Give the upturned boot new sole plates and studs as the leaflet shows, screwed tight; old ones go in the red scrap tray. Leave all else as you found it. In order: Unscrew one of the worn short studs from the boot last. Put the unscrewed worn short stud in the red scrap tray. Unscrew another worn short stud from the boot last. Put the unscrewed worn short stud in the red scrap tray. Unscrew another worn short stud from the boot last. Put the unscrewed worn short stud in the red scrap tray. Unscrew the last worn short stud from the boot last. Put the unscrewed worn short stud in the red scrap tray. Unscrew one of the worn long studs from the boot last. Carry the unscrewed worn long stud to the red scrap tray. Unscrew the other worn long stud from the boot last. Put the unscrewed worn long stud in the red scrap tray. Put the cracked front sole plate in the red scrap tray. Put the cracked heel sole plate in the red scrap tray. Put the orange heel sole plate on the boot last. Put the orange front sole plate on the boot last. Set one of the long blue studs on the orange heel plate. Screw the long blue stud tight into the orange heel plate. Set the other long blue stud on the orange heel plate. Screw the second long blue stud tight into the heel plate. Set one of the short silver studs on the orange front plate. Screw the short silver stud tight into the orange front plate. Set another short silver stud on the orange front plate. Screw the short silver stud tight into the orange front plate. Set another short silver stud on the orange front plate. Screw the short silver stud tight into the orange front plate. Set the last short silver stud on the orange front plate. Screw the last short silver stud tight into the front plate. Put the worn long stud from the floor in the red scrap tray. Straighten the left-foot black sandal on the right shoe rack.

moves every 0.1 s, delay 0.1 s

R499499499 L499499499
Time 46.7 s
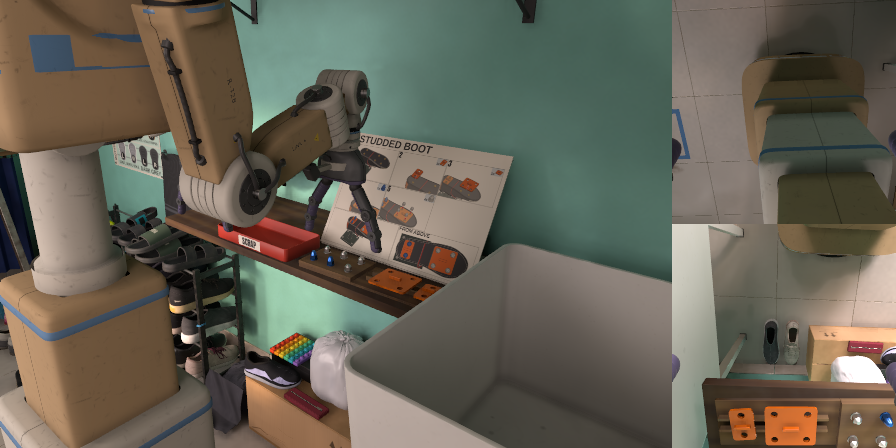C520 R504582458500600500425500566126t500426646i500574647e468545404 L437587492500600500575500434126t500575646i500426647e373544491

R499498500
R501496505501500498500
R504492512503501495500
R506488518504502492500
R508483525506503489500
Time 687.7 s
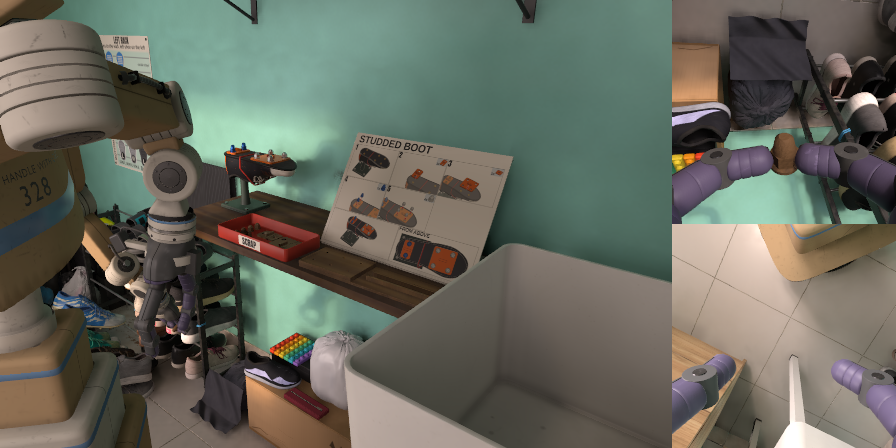C520 R443600409487599497527506596060t500461646i500538647e441512362 L389704580511587548415484549012t500514630i500486631e340602556

R499475500e502490498 L500475499e499479499
R499470500e501487499 L500471500e496477501
R499473499e500486499 L500473500e497478500
R499478499e501486500 L499477500e500480499
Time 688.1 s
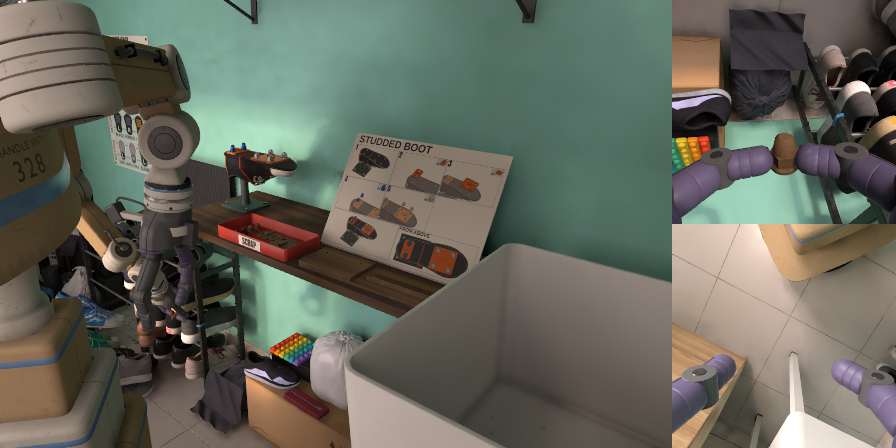C520 R443589409487599498527506596060t500461646i500538647e442508361 L389694580511587548415484550012t500514630i500486631e339593556

R499479500e500484501 L499478500e500480498
R499478500e500482501 L499478500e500480499
R499479499e500481501 L499479500e501480498
R499478499e499479500 L499477500e500479498
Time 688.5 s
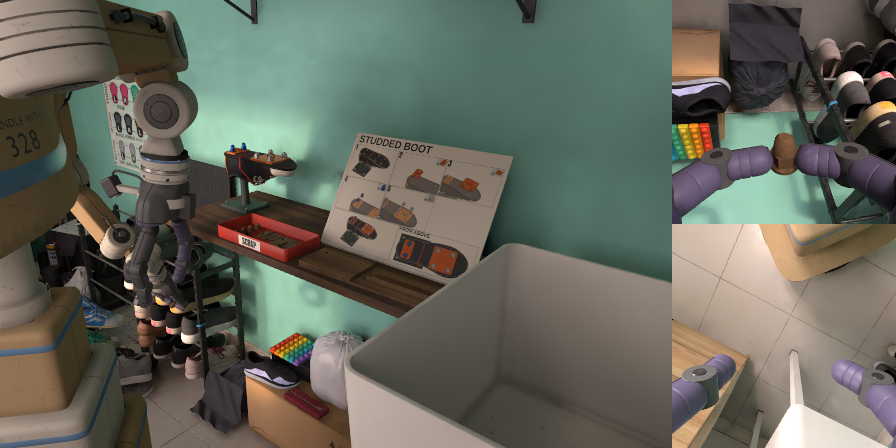C520 R443582409487599497527506596060t500461646i500538647e442502360 L389686580511587548415484549012t500514630i500486631e338584555

R499477500e499478501 L500476499e500479498
R499478500e500479501 L500478499e501480499
R499478499e499479501 L499478500e501480499
R499478499e499479500 L499478500e500480499
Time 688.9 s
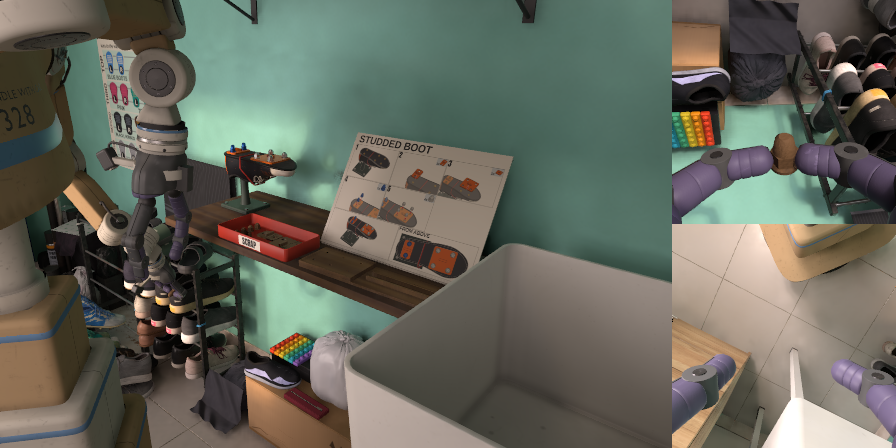C520 R443571409487599497527506596060t500461646i500538647e442492361 L389676580511587548415484550012t500514630i500486631e338575555

R499478499e500479500 L499478499e500480499
R499479500e500481501 L500479499e501481498
R499481500e500482501 L499481500e502481497
R499485500e501483501 L499484500e505482495
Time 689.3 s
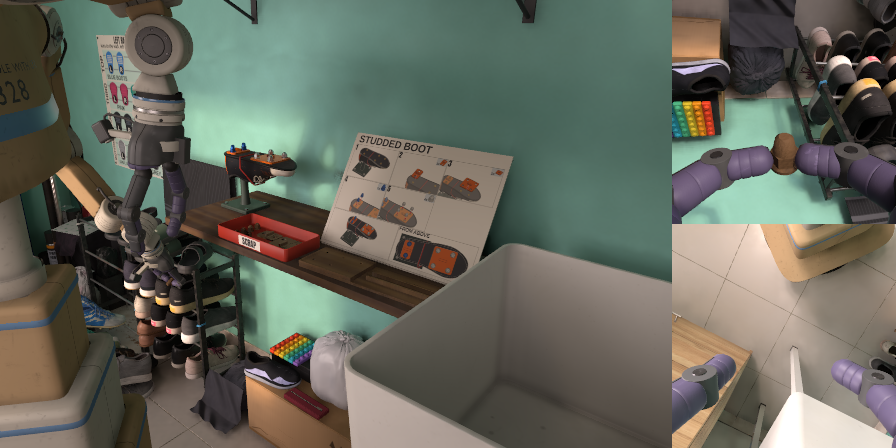C520 R443563409487599497527506596060t500461646i500538647e441484361 L389667580511587548415484549012t500514630i500486631e338566554

R499491499 L500490500e504489496
L499496499e502497498
L499498499
hold
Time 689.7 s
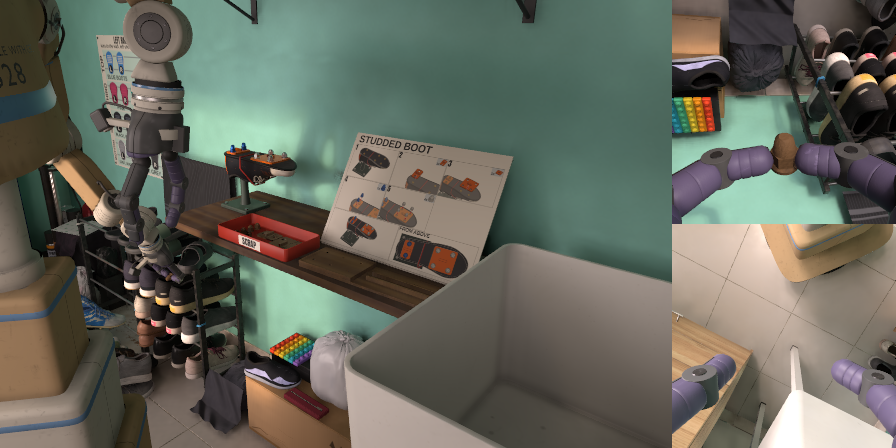C520 R443560409487599497527506596060t500461646i500538647e442479361 L389664580511587548415483549012t500514630i500486631e339561553

hold
L501488498
L503477496499501500500
L504465495497501500500
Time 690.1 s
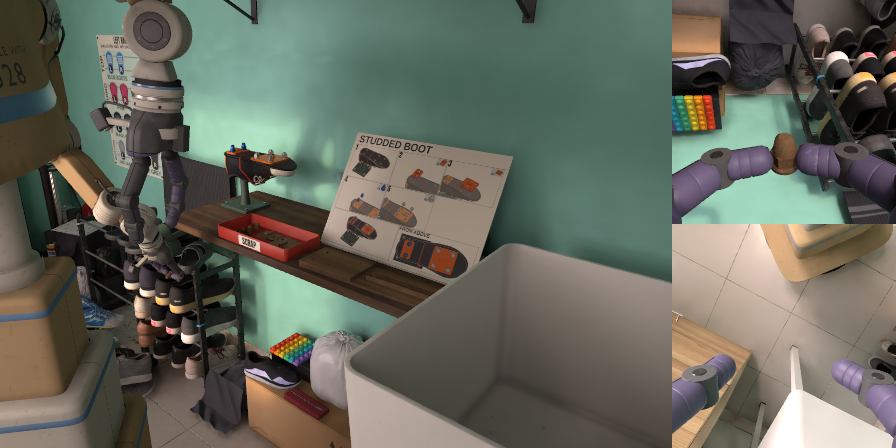C520 R443560409487599497527506596060t500461646i500538647e442479361 L389661579511587548415484550012t500514630i500486631e338561553

R498498500 L505457495496502501500
L507451494496502501500t500497498i500504498
L508451493496502500500
L508449492496502500500i500505498
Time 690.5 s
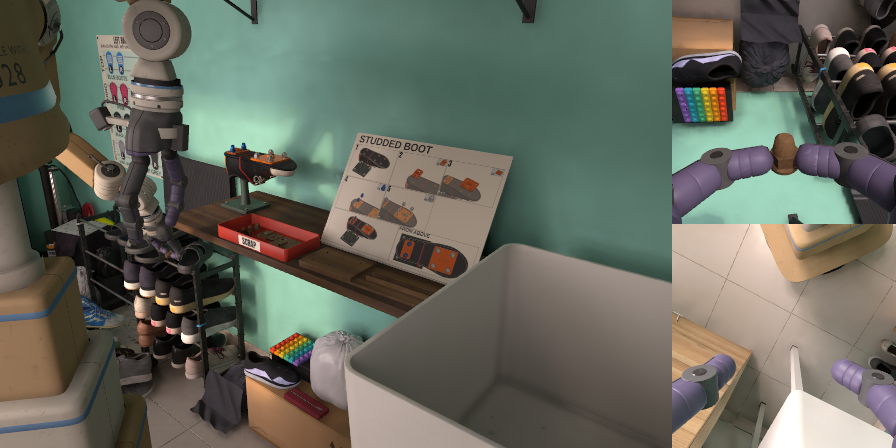C520 R442560409487599497527506596060t500461646i500538647e442479361 L391646577511590543416485552011t500514630i500486631e329555560

L507450493496502501500t500497498
L508450493496502501500
L510449493497502501500
L516455491497502501500
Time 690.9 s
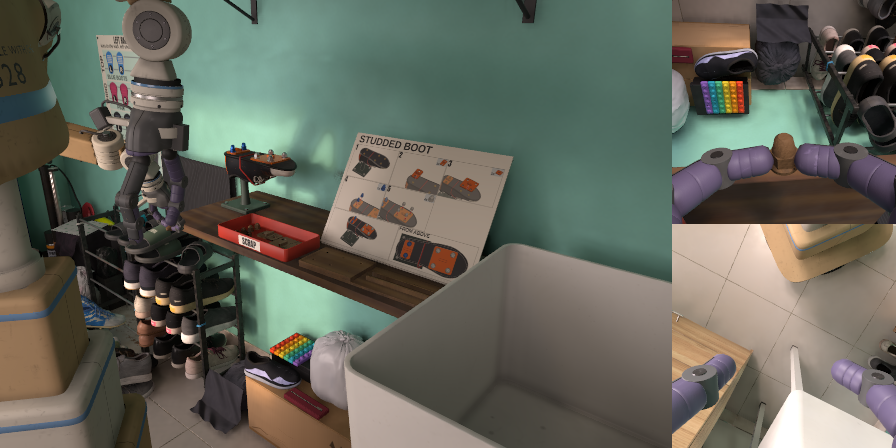C520 R442560409487599497527506596060t500461646i500538647e442479361 L395622573512593536418489556011t500514630i500486631e321554554

L526462489497501501500
L537475487496501501500
L544486486496502501500
L547494485496502501500i500504498
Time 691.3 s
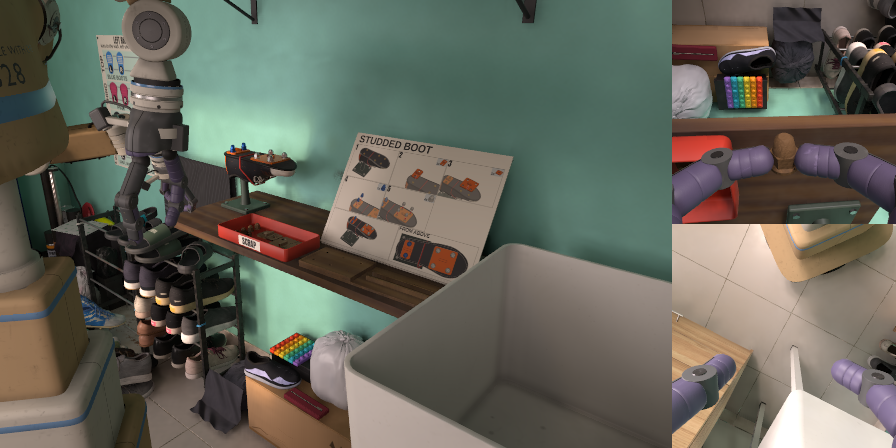C520 R443560409487599497527506596060t500461646i500538647e442479361 L408610568512595530419491559011t500514630i500486631e332564538

L548497485496502500500t500498499i500503499
L547498485496502500500
L546498484496502500500
L547498484496502500500
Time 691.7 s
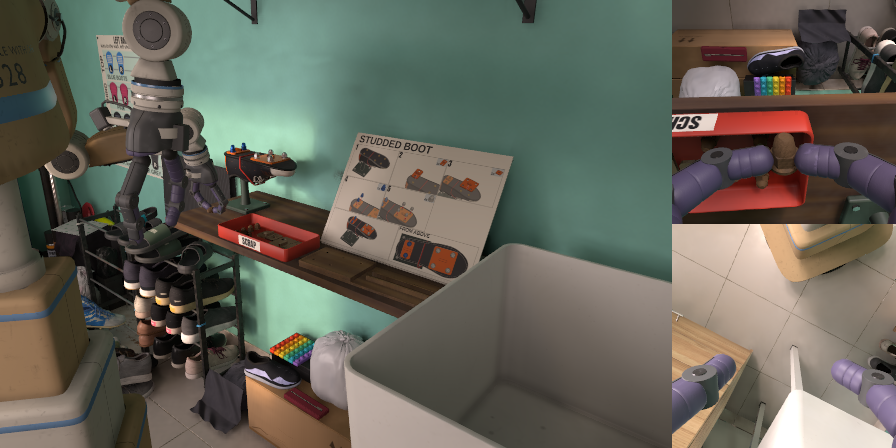C520 R443560409487599497527506596060t500461646i500538647e442479361 L428609561512596525421494561011t500514630i500486631e353567539

L546498485496502500500t500497498i500504498
L546499485496502500500
L545502486495502499500t500496498i500505498
L540508488496502499500
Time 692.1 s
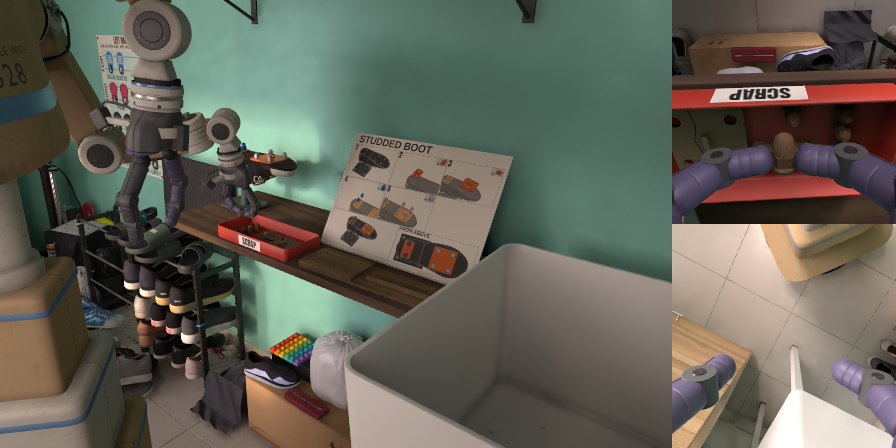C520 R443560409487599497527506596060t500461646i500538647e442479361 L446609555511597520423496563011t500514630i500486631e373564538

L534513489496502499500
L524513493i500506497
L514511496498501499500
L505506498
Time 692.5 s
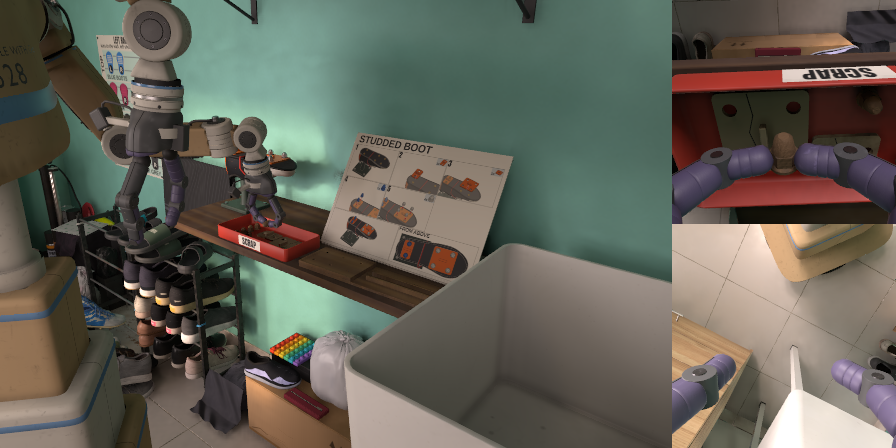C520 R443560409487599497527506596060t500461646i500538647e442479361 L461614551511598515424499565011t500514630i500486631e387558537

hold
L499499500t500497498i500504498
hold
L499500500
L499507500t500498499
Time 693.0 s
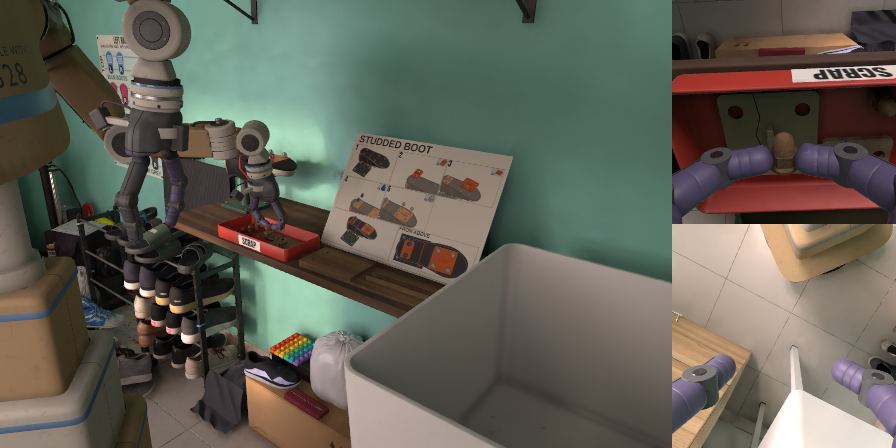C520 R442560409487599497527506596060t500461646i500538647e442479361 L463616550512598513425500566011t500514630i500486631e388557537

L499514500
L499518501
L499518501
L499516501
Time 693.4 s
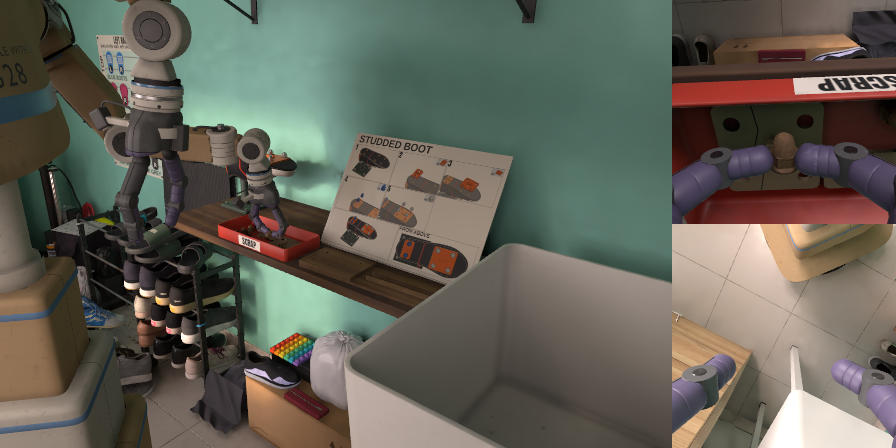C520 R443560409487599497527506596060t500461646i500538647e442479361 L463622550511598513425500566011t500514630i500486631e388557538

L499512500
L499505500
hold
L499499500
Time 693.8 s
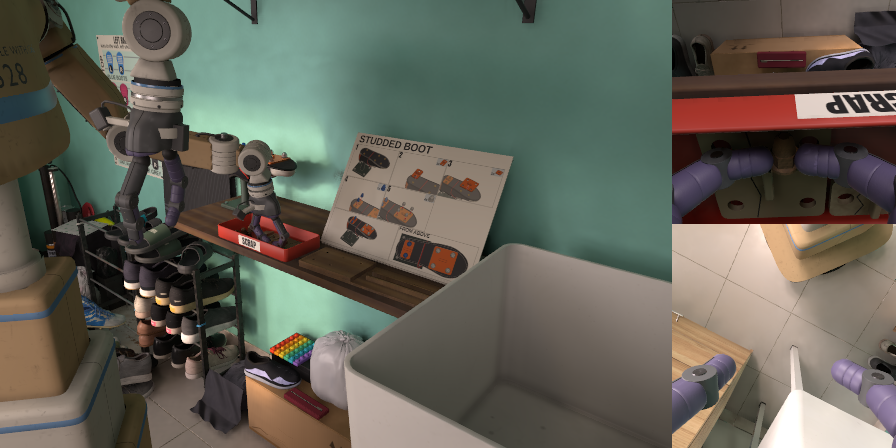C520 R443560409487599497527506596060t500461646i500538647e442479361 L463628551512598514425500566011t500514630i500486631e389556538

hold
Li500503499
Lt500499500i500501500
Lt500501500i500499500
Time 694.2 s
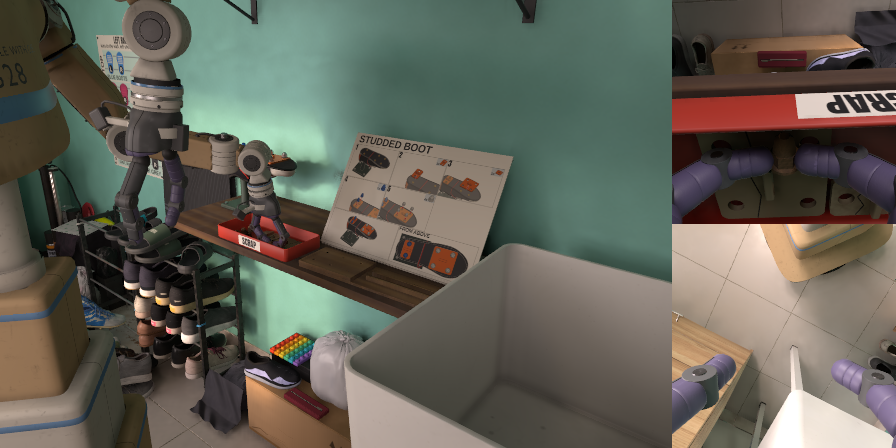C520 R443560409487599497527506596060t500461646i500538647e442479361 L463628551512598514425500566011t500514630i500486631e389556538

Lt500504500i500497500
Lt500506500i500495500
Lt500506500i500494500
Lt500503500i500496500
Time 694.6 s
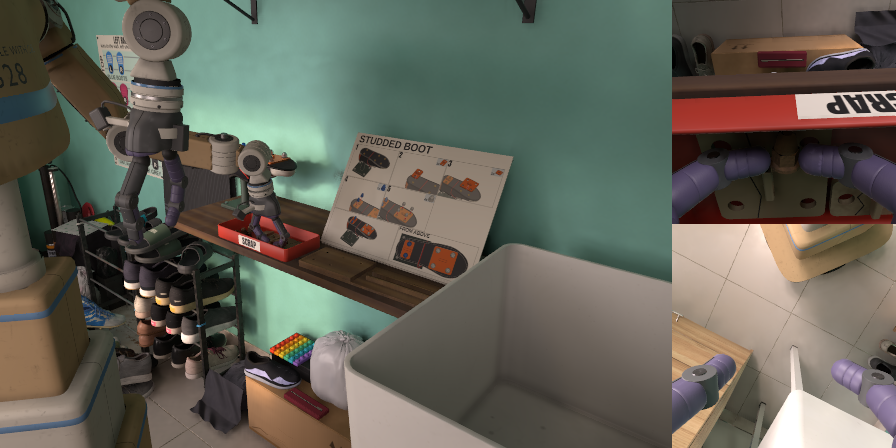C520 R443560409487599497527506596060t500461646i500538647e442479361 L463628551512598513425500566017t500518630i500484631e389556538

hold
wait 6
L498498499
hold
hold
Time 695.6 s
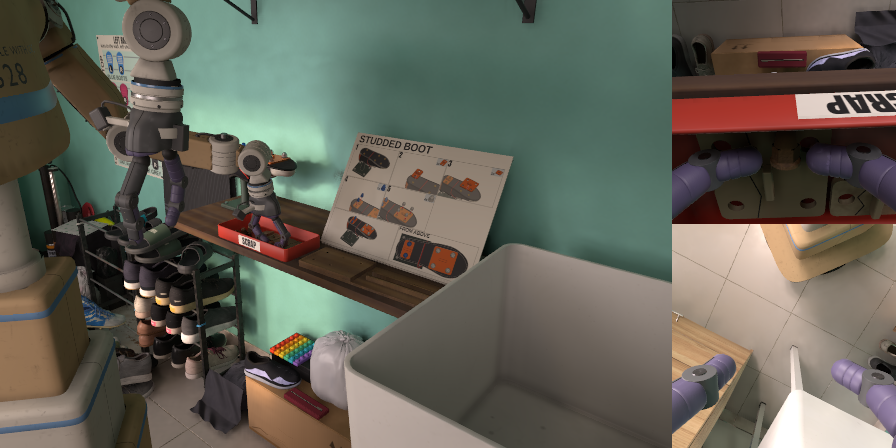C520 R443560409487599497527506596060t500461646i500538647e442479361 L463628550512598513425500566024t500521630i500480631e389557538

hold
L499492500
L499485500
L499479500
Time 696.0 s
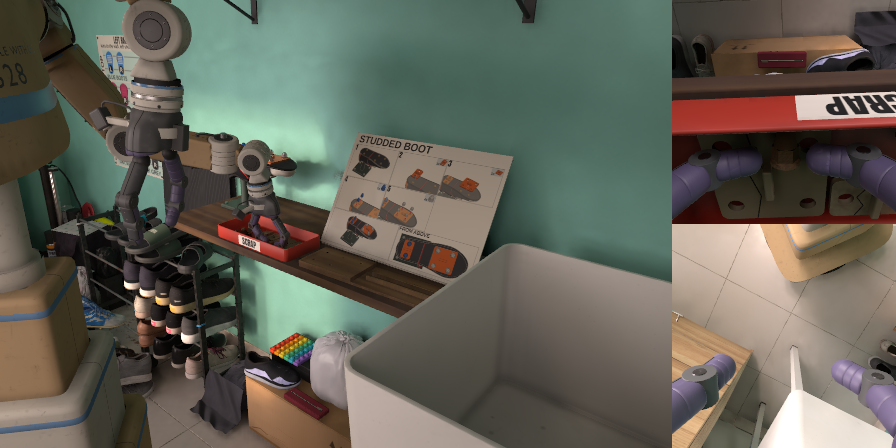C520 R443560409487599497527506596060t500461646i500538647e442479361 L463627550512598513425500566024t500521630i500480631e389557538

L499475500
L499476500
L499481500
L499489499
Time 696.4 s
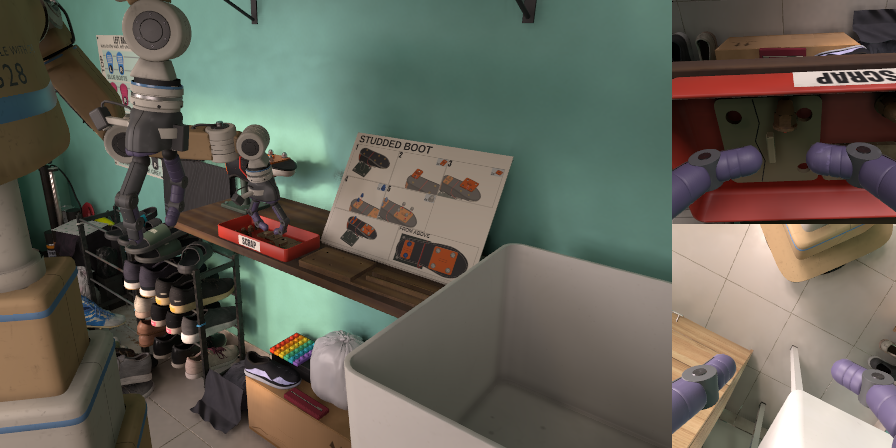C520 R443560409487599497527506596060t500461646i500538647e442479361 L463619550512598513425500566024t500521630i500480631e388557538

hold
L499498500
hold
L498497500
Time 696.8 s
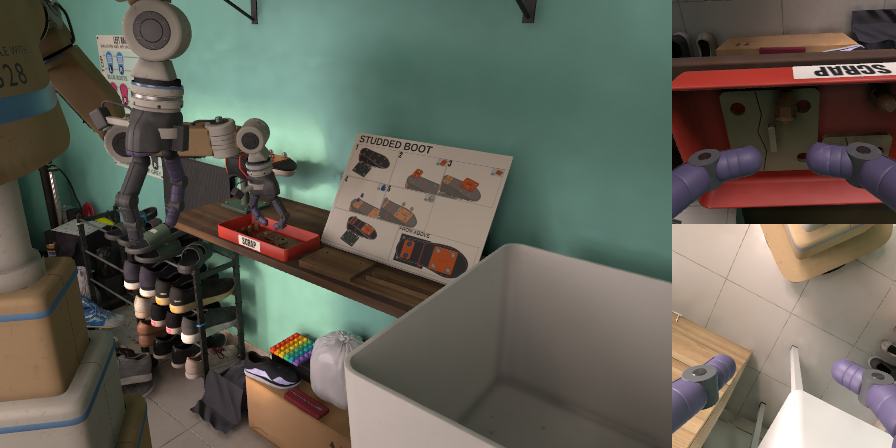C520 R443560409487599497527506596060t500461646i500538647e442479361 L463615550512598513425500566024t500521630i500480631e388557537

L496489501
L492481502501499499500
L479481506502499499500
L466486511502498499500
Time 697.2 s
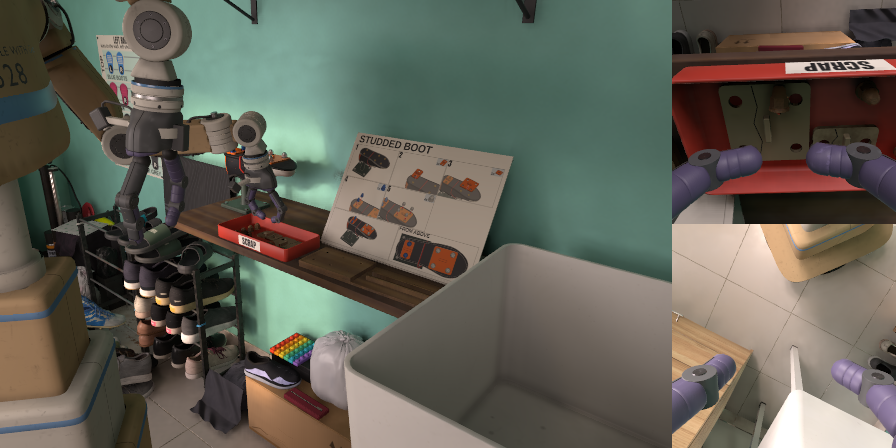C520 R443560409487599497527506596060t500461646i500538647e442479361 L461610551513598514424500565024t500521630i500480631e387558537

L458492514502498498500
L456497515503498498500
L454499515503498499500
L455500515503498499500
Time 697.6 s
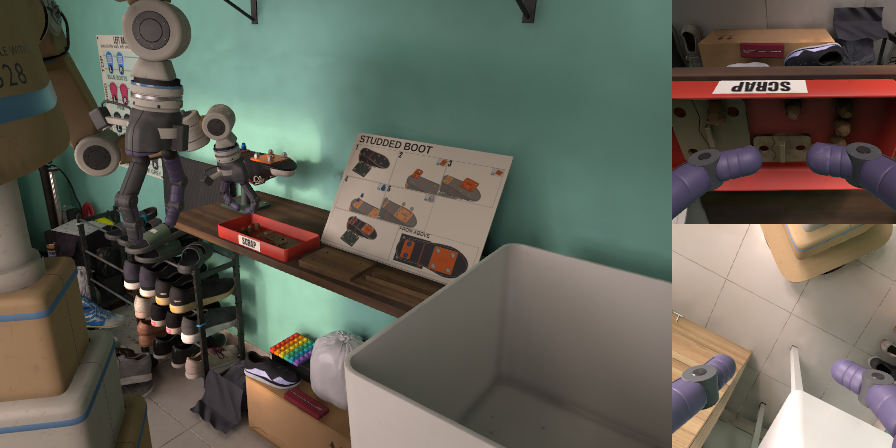C520 R442560409487599497527506596060t500461646i500538647e442479361 L444607557515597518422500563024t500521630i500480631e371565536

L454500515503498499500
L455499515502498499500e460503496
L455499515502498499500e460501493
L459499514503498498500e464500490
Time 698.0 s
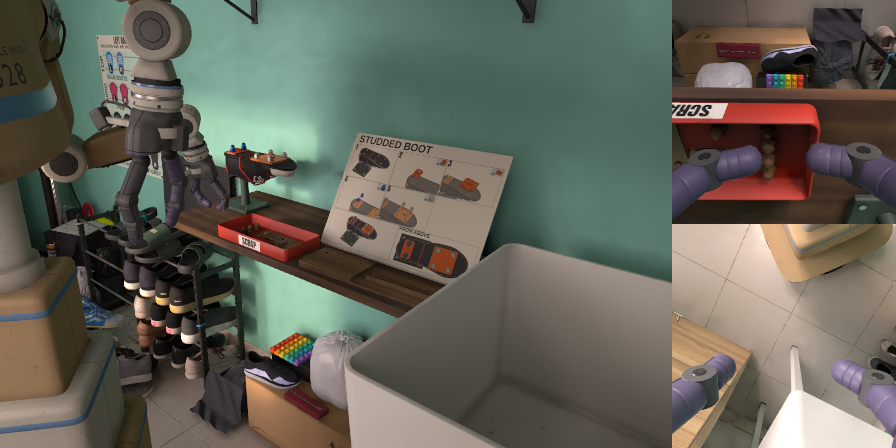C520 R442560409487599497527506596060t500461646i500538647e442479361 L425607564517596521421500561024t500521630i500480631e353567534

L464500512e470499489
L472499509502499499500e479498491
L484499505e489498496
Le497499501
